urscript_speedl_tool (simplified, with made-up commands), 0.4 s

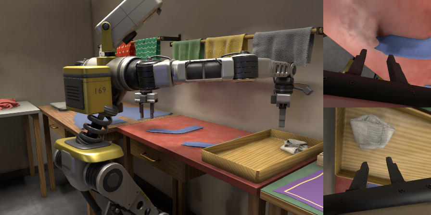R 473 256 1005, 0 100 0, -42 0 -91, 39. L -82 288 1321, 0 100 0, 93 0 -36, 45. Base. Camera 1130, 0 18 98, 100 2 0

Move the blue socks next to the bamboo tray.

right: speedl(in_tool([-0.039, -0.044, 0.001, 0.00, 0.00, -0.10]), a=5)
right: rq_move(165)
left: speedl(in_tool([-0.017, -0.043, 0.000, 0.00, 0.00, -0.11]), a=5)
left: rq_move(150)
set_base([0.020, 0.000, -0.143])
